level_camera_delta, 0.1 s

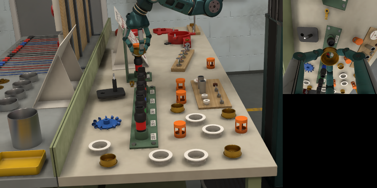R -39 462 1759, 0 100 0, 95 0 -30, 44, tips 0 -30 152, 26 15 152, -26 15 152. Base. Camera 668, -2 35 94, 100 7 0

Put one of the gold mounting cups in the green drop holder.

R500503501500500500485t500516494i478489490m520489491
